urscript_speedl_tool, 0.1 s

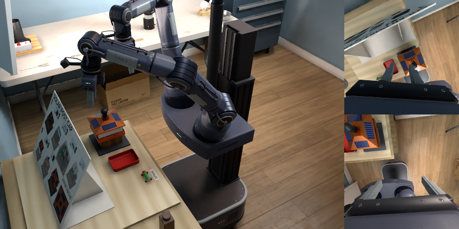R -209 713 1248, 0 100 0, -47 0 88, 110. L -304 700 971, -14 99 -1, 0 1 100, 40. Base. Camera 978, -1 62 78, 100 1 0

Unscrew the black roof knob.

speedl(in_tool([0.005, -0.003, 0.001, 0.00, 0.00, 0.00]), a=5) # right
rq_move(0) # right
speedl(in_tool([-0.062, 0.147, 0.155, -0.11, -0.31, 0.75]), a=5) # left
rq_move(162) # left
set_base([0.000, 0.000, 0.00])
